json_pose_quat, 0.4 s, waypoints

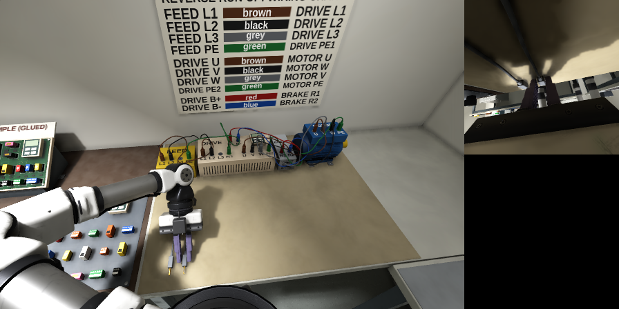R 481 100 16, -70 0 -71, 1 -100 0, 17. Base. Head -6 43. Camera 252 -8 607, 72 -7 -69, -10 -100 0
{"arm": {"position": [0.481, 0.100, 0.016], "rotation": [0.001, 0.925, 0.004, -0.379], "gripper": 0.017}, "base": [0.000, 0.000, 0.000], "head": [-0.099, 0.759]}

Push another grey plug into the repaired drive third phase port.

{"arm": {"position": [0.483, 0.100, 0.024], "rotation": [0.001, 0.930, 0.006, -0.369], "gripper": 0.000}}
